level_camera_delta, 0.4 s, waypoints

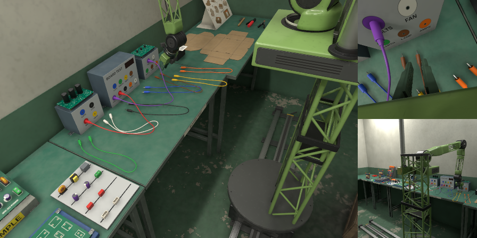R -137 739 1340, -40 87 30, 60 0 80, 22. Base. Camera 790, -3 65 76, 100 5 0

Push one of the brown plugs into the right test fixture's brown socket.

R494528505500501500500 B500500500
